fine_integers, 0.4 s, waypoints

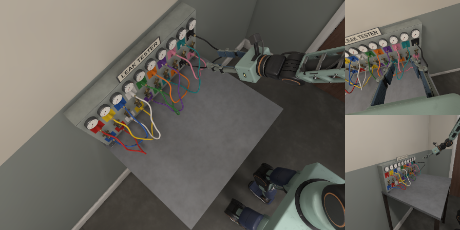R 548 -192 280, 83 0 -55, 0 -100 0, 55. Base. Camera 319 224 938, 30 -21 -93, -75 -65 -10
54845,-19179,27992,27625,-8,14875,5532,0,0,0

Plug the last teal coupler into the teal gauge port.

53745,-19176,28139,27729,-57,14795,5532,4,2,1
